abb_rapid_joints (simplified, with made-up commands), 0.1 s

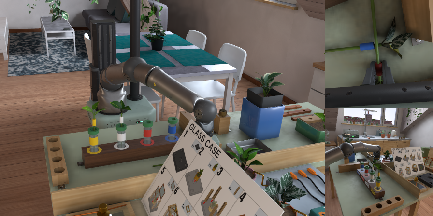R joints 1 62 36 49 -32 78 38, 718 154 13, -1 0 -100, 22 98 0, 13. Torso joints 401. Camera 1649 -369 711, -85 34 -41, 35 93 4
MoveAbsJ [1.0,61.6,35.8,48.8,-31.5,77.6,38.2], v10, fine, tool0;
g_MoveTo 12.5;
Set_torso [401.5];

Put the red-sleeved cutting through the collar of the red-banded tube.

MoveAbsJ [1.1,60.7,35.9,48.9,-31.2,78.4,38.2], v40, fine, tool0;
g_MoveTo 12.0;
